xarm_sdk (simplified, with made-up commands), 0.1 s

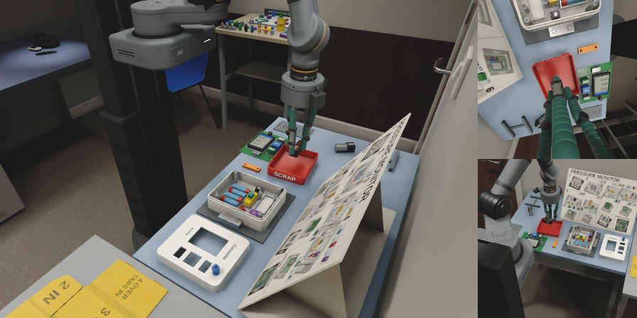R 534 -21 85, 0 -1 -100, -87 -50 1, 28. Base. Camera 796 -723 588, -43 68 -60, 85 53 -1
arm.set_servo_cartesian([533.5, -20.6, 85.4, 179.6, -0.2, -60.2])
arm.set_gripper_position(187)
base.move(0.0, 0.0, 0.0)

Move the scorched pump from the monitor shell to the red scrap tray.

arm.set_servo_cartesian([534.0, -19.7, 77.4, 179.9, 0.2, -60.2])
arm.set_gripper_position(57)
base.move(0.0, 0.2, 0.0)
